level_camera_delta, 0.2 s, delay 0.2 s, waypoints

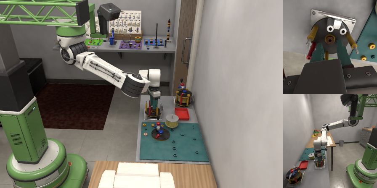R 90 821 1231, 0 100 0, 35 0 -94, 32. Base. Camera 897, 1 51 86, 100 -1 0

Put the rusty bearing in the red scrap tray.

R500532500500498500500 B500500500
